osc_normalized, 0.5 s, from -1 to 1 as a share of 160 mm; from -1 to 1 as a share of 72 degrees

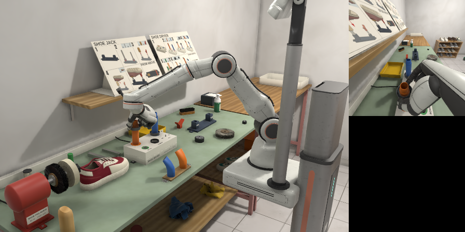R 680 218 173, 58 -9 -81, -13 -99 2, 30, tips 24 30 177, 21 98 178, 9 64 89, -15 61 79, -31 60 72. Base. Camera -444 1327 762, 59 -74 -32, -79 -62 0

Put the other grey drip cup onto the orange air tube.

[-0.001, -0.003, -0.429, 0.000, 0.000, 0.000, 0.78, 0.000, 0.000, 0.000, 0.000, 0.000, 0.000, 0.000, 0.000, 0.000, 0.000, 0.000, 0.000, 0.000, 0.000, 0.000, 0.000, 0.000, 0.000]
